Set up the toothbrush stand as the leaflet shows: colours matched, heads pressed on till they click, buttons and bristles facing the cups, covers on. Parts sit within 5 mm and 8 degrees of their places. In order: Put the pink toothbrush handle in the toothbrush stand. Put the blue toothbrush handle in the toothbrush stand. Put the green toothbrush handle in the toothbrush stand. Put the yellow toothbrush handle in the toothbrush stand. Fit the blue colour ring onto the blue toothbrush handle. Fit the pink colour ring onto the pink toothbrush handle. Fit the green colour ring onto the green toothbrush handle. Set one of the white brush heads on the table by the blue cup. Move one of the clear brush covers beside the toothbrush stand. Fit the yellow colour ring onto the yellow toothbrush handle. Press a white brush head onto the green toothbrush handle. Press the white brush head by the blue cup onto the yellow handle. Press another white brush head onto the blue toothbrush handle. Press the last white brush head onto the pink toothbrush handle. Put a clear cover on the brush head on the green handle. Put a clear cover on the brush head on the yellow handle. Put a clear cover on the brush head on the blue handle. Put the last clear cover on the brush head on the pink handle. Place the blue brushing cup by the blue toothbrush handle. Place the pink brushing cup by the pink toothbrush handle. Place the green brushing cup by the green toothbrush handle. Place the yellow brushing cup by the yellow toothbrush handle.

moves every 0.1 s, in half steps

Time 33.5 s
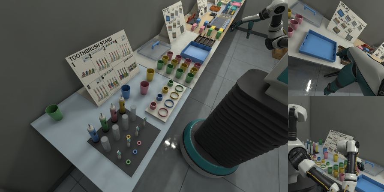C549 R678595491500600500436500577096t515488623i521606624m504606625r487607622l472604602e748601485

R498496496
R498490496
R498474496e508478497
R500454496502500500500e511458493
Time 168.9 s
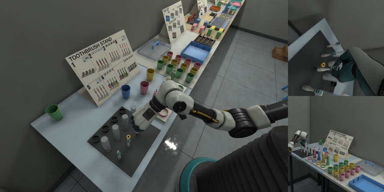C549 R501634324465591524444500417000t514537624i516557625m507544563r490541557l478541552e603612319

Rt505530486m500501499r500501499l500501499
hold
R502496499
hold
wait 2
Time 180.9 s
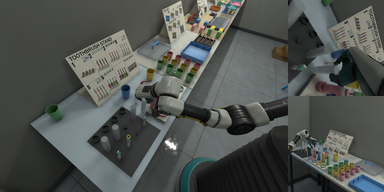C549 R509631358512594532407500536014t515525624i515564625m507545562r490543555l478542551e600609320

R502506499
R503508498
R503508498
R503510498
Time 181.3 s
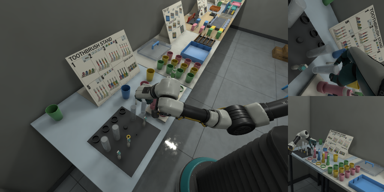C549 R509633358512594532407500536014t515525624i515564625m507545562r490543555l478542551e600609320

R500508497
R500506497
hold
hold
Rt501510498i502490498
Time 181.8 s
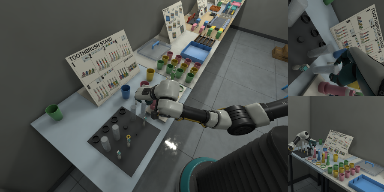C549 R509635358512594532407500536015t515525624i515565626m507545562r490543555l478542551e601610320

Rt501505499i501495499
Rt500499500i500501500
Rt500497500i500502500
Rt500496500i500504500
Rt500490500i500512500m500499504r500499502l500499501
Rt500493500i500510500m500499506r500498506l501497503
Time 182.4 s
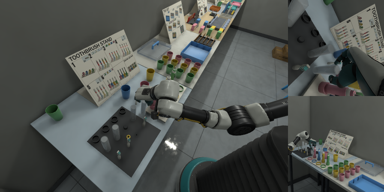C549 R509635358512594532407500536026t515518624i515574626m507544565r490542557l478542551e601610320

Rt500496500m500500506r500499504l501498506
Rm499500506r500497504l501499504
Rm499500505r500498504l500500502
Rt500501500m500499504l500500502
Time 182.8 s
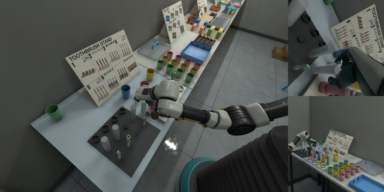C549 R509635358512594532407500536030t515516624i515577626m506544572r490539563l478540556e601610320

R502486499
R502474499r500500502
R502460499m500500501l500500502
R503456498r500501501
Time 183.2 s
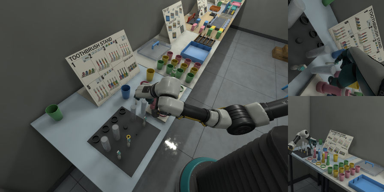C549 R509631358512594532407500536029t515517624i515577626m507543574r490539565l478540559e600609320

R503466498r500501501
R503480498l501499501
hold
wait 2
Ri500501500
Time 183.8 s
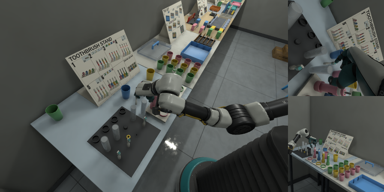C549 R509628358512594532407500536029t515517624i515577626m506543574r490540566l479539560e599608320

Rt500495501i500506501
Rt500486502i499516501
Rt500478500i500523499
Rt500478498i500521497
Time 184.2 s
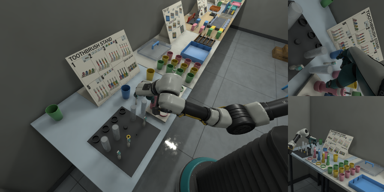C549 R509628358512594532407500536057t515499625i515598626m506543574r490540566l479539560e599608320

Rt501485497
Rt500492498
Rt500497499
hold
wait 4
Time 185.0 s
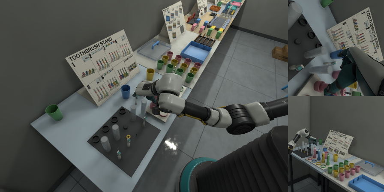C549 R509628358512594532407500536072t515488623i515605624m506543574r490540566l479539560e599608320

R492494479497502502500t500512501i500493501
R482494459492506503500t500517500i500488501
R468492429485512506500t500515497i500488500
R461494412480518510500t500512491i500493498
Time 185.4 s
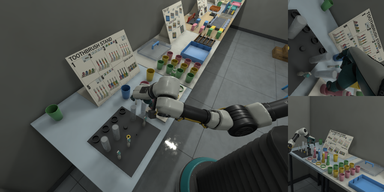C549 R506628352512596527408500539049t515503623i515592626m506543574r490540566l479539560e597605317

R457496400475520513500t501512484i500491488
R458502402473522515500t501511486i501488482
R461518410473522515500t501511491i501490485
R466536420475522516500t500509497i501490493
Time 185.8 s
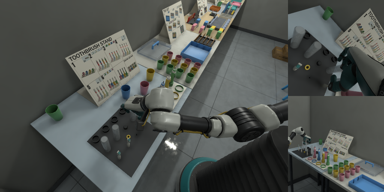C549 R496630331505600508415500553026t517520606i516577608m506543574r490540566l479539560e593598309

R473560436476522518500t499501500i500499499
R481578450476522518500t500502500i501497499m500500498r500500498l500501498
R488596464477520519500i500496500m499500500r500501500l500501500
R495600476479518518500r500500501
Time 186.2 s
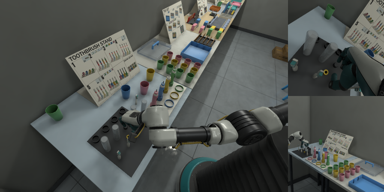C549 R492646322494600492423500564020t517523606i517571607m506543574r490540565l479540559e594599306

R499588488485514513500t500502500m500500501r500500501l500499501
R502564496492510509500
R502532499i500499500
Ri500497499
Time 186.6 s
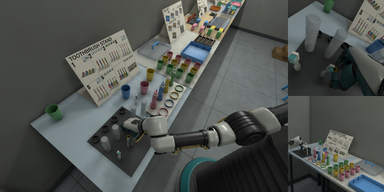C549 R491657321488598487427500569017t516524606i517569608m506543574r490540566l478539560e595601307

R502498499t500499500i500499500
Rt501500500i500501500
hold
R502500499i500501500
R503506500
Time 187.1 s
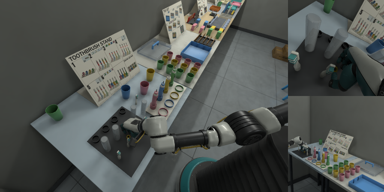C549 R491658321488598487427500569017t517525606i517570608m506543574r490540566l478539560e595601307

R503512500
R503514500
R502512499
R502506499
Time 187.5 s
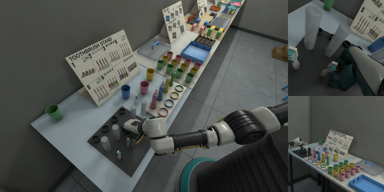C549 R491661321488599488427500568017t517525606i517570608m506543574r490540566l478539560e595601308

R502502499
hold
R503500498
R503500498
Rt500505500i500495500
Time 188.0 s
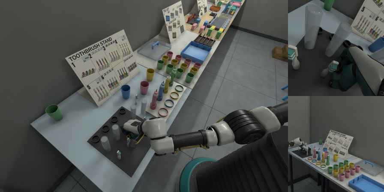C549 R491661321488598488427500568017t517525606i517570608m506543574r490540566l478539560e595601308

hold
Ri500495500
R502500499i501495500
Ri501495500
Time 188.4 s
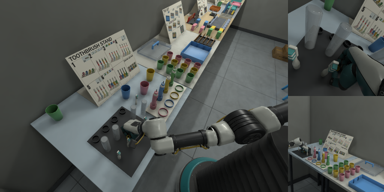C549 R491661321488598487427500568009t517529606i518564608m506543574r490540566l478539560e595600308

Rt500502500i500495500
Rt500503500i500495500
Rt500501499i500499499
Rt501502499i501497498m500500497r500500497l501501498
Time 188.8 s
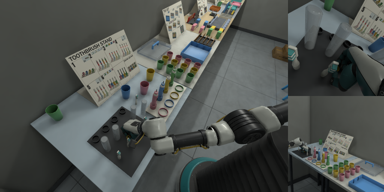C549 R491661321488598488427500568007t517530606i518561608m506543574r490540566l478539560e594600308

R503498498
R503482498t500504499i500496499m500500497r500500497l501500497
R503462498t500503499m500500497r500500497l500500497
R502428499500494500500t500502499m500500497r500500497
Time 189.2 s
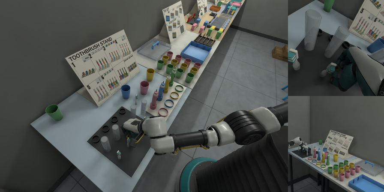C549 R491659321488599487427500568006t518531606i518561608m506543570r490540562l479539556e595601308

R503404500500488500500t500501499i501497498m500500497l500500498
R505386504500482500500r500501498l500501499
R510382510500478500500
R517384523500476500500r500501500
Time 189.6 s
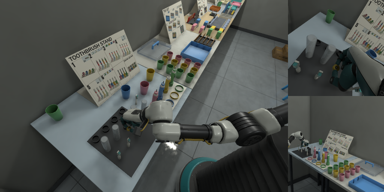C549 R492638323489598486420500559006t518531606i518561608m506543567r490541560l478540554e597603307

R526392535500476500500i500496499
R538408552500476500500m500501499r500501500
R547422567500474500500t500502499i501495498r500501499l500500499
R559442583500472500500m500501498r500501498
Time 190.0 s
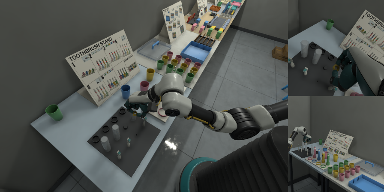C549 R499621333491598485411499546006t518531606i518561608m506544566r490542559l478540554e597605314

R565458592499472498500l500501498
R568472596499472498500
R569480601499470498500m500500499r499500499
R571484600500470500500
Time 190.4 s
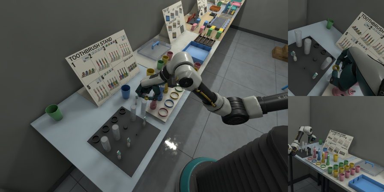C549 R510617349494598483405500531006t518531606i518561608m506545565r490542558l478541552e602610332

R572484601500470500500
R572486601500470500500
R570486602500472500500
R571486600499472498500
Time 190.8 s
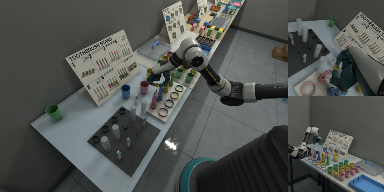C549 R525615371498599483400499509006t518531606i518561608m506545565r490542558l478541552e614611357

R569484598499474498500
R569486598500474500500
R570492600498476501500
R567500595498478501500
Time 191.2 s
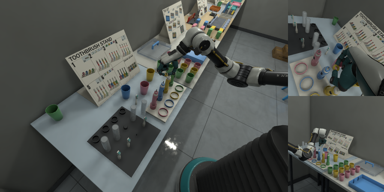C549 R538614389501599483400500493006t518531606i518561608m506545565r490542558l478541552e629602380

R563508585497480500500
R544522560500486500500t499501499i500496498m500500501
R526530533500492500500r500500501l501499501
R510524510t499500499i500497499m500499502
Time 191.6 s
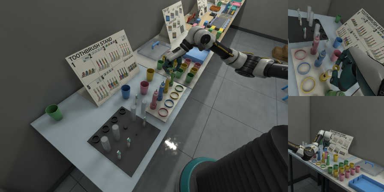C549 R545618400503598483401500484007t517531606i518561608m506545565r490542558l478541553e640593390

Rr500500502l501499502
Rm500500502
hold
hold
R503498498
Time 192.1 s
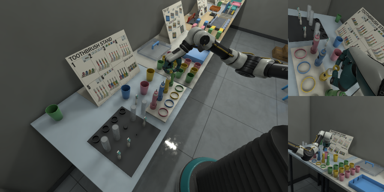C549 R545619400503598483401500484007t517531606i518561608m506544567r490542560l479540554e641593390

R502504496
R502508496
R500510497
R500510497
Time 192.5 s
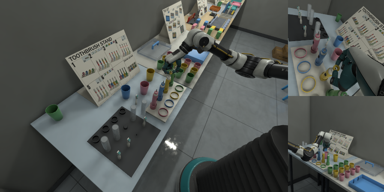C549 R545621400503598483401500484007t517531606i518561608m506544567r490542560l479540554e641594390

R500510497
R500510497500498500500
R500508497
R502508496
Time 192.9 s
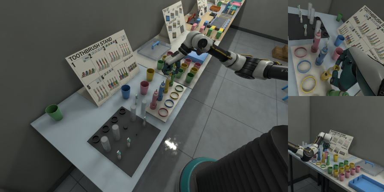C549 R545624400503598482401500483007t517531606i518561608m506544567r490542560l479540554e641595389

R502508496
R503510498
R502510499
R502510499
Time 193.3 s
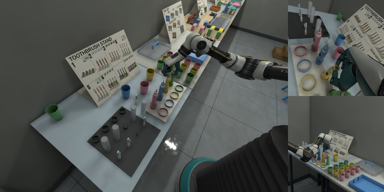C549 R545626400503598483401500483007t517531606i518561608m506544567r490542560l479540554e641596389

R500510497
R502508496
hold
hold
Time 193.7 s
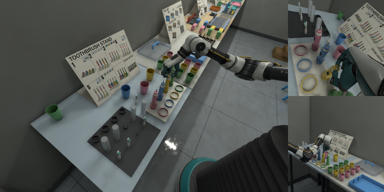C549 R545628400503598482401500483007t517531606i518561608m506544567r490542560l479540554e641597388

hold
Rt501501500
Rt500501500i500499500
Rt500499500i500501500
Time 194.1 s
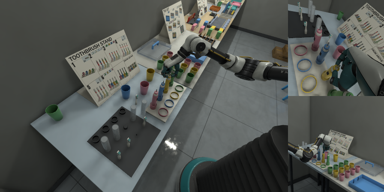C549 R545628400503598483401500483007t517531607i518561608m506544568r490542560l479540554e641597388

Rt499497500i499503500
Rt499495501i499504499
Rt500497500i500503500
Rt501500500i500503500m500499503r500500502l500500502
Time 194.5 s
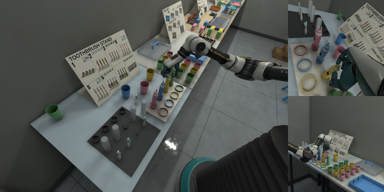C549 R545628400503598483401500483013t517526607i517565608m506544568r490542560l479540555e641597388

Rm500499505r500498503
R502494499m500500505r500499504l500500503
R502482499m500500503r500499503
R502468499m500500502l500500502
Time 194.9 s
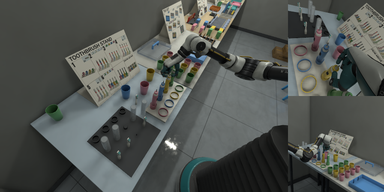C549 R545626400503598483401500483012t517528607i518567608m506543573r490540564l478540558e641597388

R500456497r500500502
R502452496
R502464496l501499501
hold
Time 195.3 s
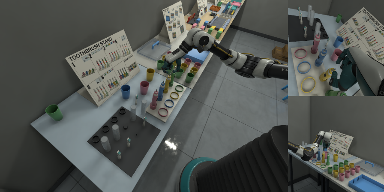C549 R545620400503598483401500483012t517528607i518567608m506543574r490540566l478540559e641594390

hold
R502496499
hold
Rt500499500i499501501
Rt500494507i498507509
Rt501482516i497522516
